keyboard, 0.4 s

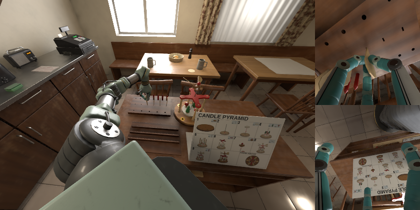R 417 277 18, 0 100 0, -67 0 74, 142, tips 0 -82 147, 71 41 147, -71 41 147. L -91 577 658, 0 100 1, -99 0 11, 0, tips 0 10 146, 6 -5 146, -6 -5 145. Base. Head 48 44. Camera 668, 0 70 71, 100 0 0

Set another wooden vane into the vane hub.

L> d5 r38 s15 i1 e7 l4 x1
